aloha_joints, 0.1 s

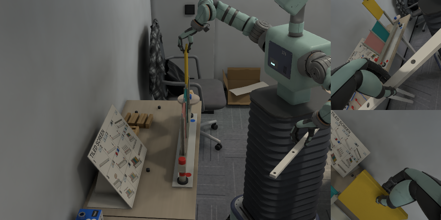R joints 107 69 -74 112 118 -115 126, 473 -191 471, 1 1 -100, 92 -39 0, 5, tips 13 30 105, 18 48 106, 4 47 106. L joints -7 68 41 100 150 -128 -6, 301 498 332, 0 0 -100, -54 84 0, 17, tips 12 -27 106, 18 -56 105, 4 -57 107. Torso joints 343. Base. Camera 1122 1447 1146, -27 -83 -49, -94 33 -4
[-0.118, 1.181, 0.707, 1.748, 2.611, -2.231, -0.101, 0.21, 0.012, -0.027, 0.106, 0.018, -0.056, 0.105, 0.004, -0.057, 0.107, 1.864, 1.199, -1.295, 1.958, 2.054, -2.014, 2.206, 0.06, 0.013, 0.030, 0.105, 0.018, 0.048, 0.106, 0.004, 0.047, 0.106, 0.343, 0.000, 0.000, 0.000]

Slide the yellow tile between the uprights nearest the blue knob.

[-0.117, 1.182, 0.706, 1.747, 2.612, -2.230, -0.100, 0.03, 0.012, -0.042, 0.102, 0.018, -0.049, 0.103, 0.004, -0.048, 0.104, 1.853, 1.200, -1.297, 1.968, 2.040, -2.005, 2.210, 0.00, 0.012, 0.044, 0.100, 0.018, 0.042, 0.104, 0.004, 0.040, 0.103, 0.343, 0.000, 0.000, 0.000]
